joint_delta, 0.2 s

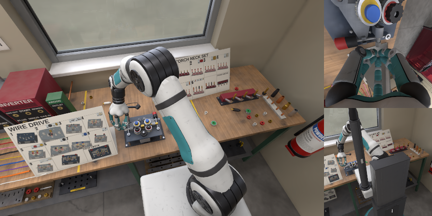R joints -25 45 91 22 65 -113, 486 297 966, -42 17 -89, -50 78 38, 11, tips 0 -17 147, 14 -5 147, 8 10 147, -6 9 147, -10 -4 148. Torso joints 764. Base. Camera 15 171 1702, 59 -14 -80, -23 -97 0

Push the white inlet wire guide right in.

R497505506503489497489t500505500i494502500m495495500r504494502l508503501 B500500500
